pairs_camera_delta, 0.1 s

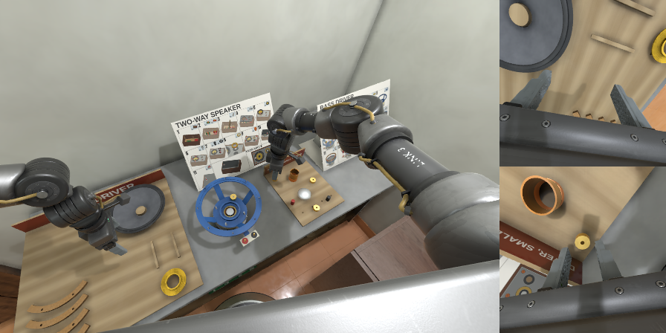R 109 28 869, 0 61 79, -26 77 -59, 37. L -402 217 631, 0 61 79, 55 66 -51, 88. Base. Camera 764, 0 -61 -79

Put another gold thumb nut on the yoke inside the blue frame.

R: position x=+0 y=+11 z=+14 rotation rx=+0.0 ry=-0.3 rz=-0.4 | L: position x=+0 y=+0 z=+0 rotation rx=+0.0 ry=-0.1 rz=+0.0 | base forward=+0 left=+0 turn_left=+0.0
